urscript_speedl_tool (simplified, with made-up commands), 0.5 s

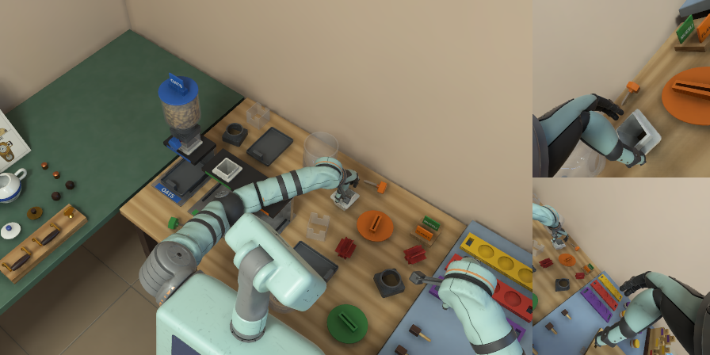R 359 1010 485, 0 100 0, 58 1 81, 74, tips 13 -4 104, 18 83 105, 3 82 105. L 231 1410 992, 0 100 0, -68 0 -73, 66, tips 13 0 105, 18 -78 106, 3 -79 105. Base. Camera 1478, -1 80 60, 100 1 0

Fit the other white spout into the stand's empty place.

right: speedl(in_tool([0.000, 0.000, 0.000, 0.00, 0.00, 0.00]), a=5)
right: rq_move(21)
right: set_thumb([0.000, 0.000, 0.000])
right: set_index([0.000, 0.000, 0.000])
right: set_middle([0.000, 0.000, 0.000])
left: speedl(in_tool([-0.001, 0.001, 0.024, 0.00, 0.00, 0.00]), a=5)
left: rq_move(63)
left: set_thumb([-0.001, -0.007, 0.000])
left: set_index([0.000, 0.004, 0.000])
left: set_middle([0.000, 0.007, 0.000])
set_base([0.000, 0.000, 0.000])
